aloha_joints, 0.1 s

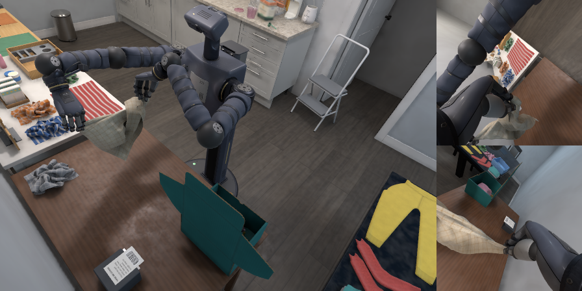R joints 103 6 -74 30 -66 88 117, 668 -31 387, 9 1 -100, -1 100 1, 0, tips 15 44 125, 21 52 126, 5 49 127, -13 47 122, -28 49 110. L joints 97 23 -61 122 85 -80 7, 383 -43 387, 37 1 -93, -4 100 0, 0, tips 15 -39 125, 21 -53 126, 3 -51 126, -13 -47 122, -27 -48 109. Torso joints 703. Base. Camera 868 768 1057, -55 -44 -71, -70 71 11
[1.684, 0.403, -1.071, 2.132, 1.485, -1.400, 0.117, 0.00, 0.015, -0.039, 0.125, 0.021, -0.053, 0.126, 0.003, -0.051, 0.126, -0.013, -0.047, 0.122, -0.027, -0.048, 0.109, 1.793, 0.104, -1.297, 0.522, -1.160, 1.543, 2.045, 0.00, 0.015, 0.044, 0.125, 0.021, 0.052, 0.126, 0.005, 0.049, 0.127, -0.013, 0.047, 0.122, -0.028, 0.049, 0.110, 0.703, 0.000, 0.000, 0.000]

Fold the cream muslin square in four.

[1.684, 0.403, -1.071, 2.131, 1.485, -1.400, 0.116, 0.00, 0.016, -0.048, 0.121, 0.020, -0.052, 0.125, 0.003, -0.057, 0.126, -0.014, -0.060, 0.124, -0.031, -0.059, 0.112, 1.790, 0.116, -1.298, 0.546, -1.161, 1.534, 2.064, 0.00, 0.018, 0.070, 0.114, 0.020, 0.035, 0.119, 0.005, 0.041, 0.122, -0.013, 0.048, 0.122, -0.027, 0.049, 0.109, 0.703, 0.000, 0.000, 0.000]
